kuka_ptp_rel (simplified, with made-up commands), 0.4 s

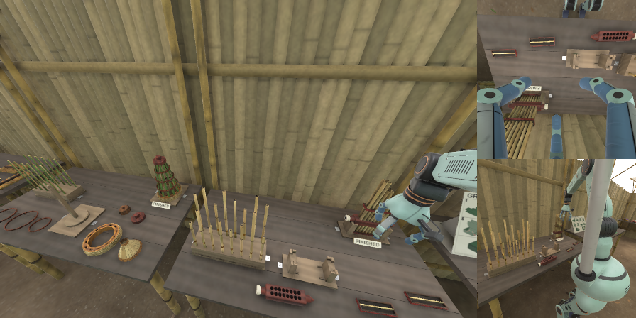R joints 24 19 95 3 60 -87, 451 -201 365, 0 0 -100, 48 88 0, 85, tips 0 -53 147, 43 25 147, -43 25 147. Torso joints 303. Base. Head 11 34. Camera 57 227 854, 82 16 -56, 19 -98 0

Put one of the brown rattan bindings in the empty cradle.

PTP_REL {A1 6.59, A2 9.05, A3 -2.11, A4 1.00, A5 -6.49, A6 6.58}
GRIP(76.4)
SET_thumb({thumb_x 0.0, thumb_y 0.7, thumb_z 0.0})
SET_index({index_x -3.7, index_y -2.6, index_z -0.2})
SET_middle({middle_x 3.6, middle_y -2.6, middle_z -0.2})
